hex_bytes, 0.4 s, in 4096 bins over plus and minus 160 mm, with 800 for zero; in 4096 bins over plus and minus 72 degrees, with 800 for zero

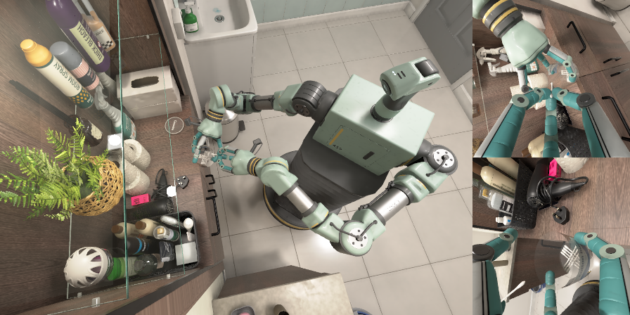R -143 904 352, -33 61 -72, 25 79 56, 97, tips 0 -67 147, 45 24 148, -46 24 148. L -63 839 322, -72 54 43, 66 72 21, 0, tips 0 10 147, 6 -5 147, -5 -3 145. Camera 1912, -1 94 35, 100 1 0

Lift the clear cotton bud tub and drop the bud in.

7337FE7F48057D37D26C28008008008008008008008008007C78529F6800800800FFF800800800800800800800800800
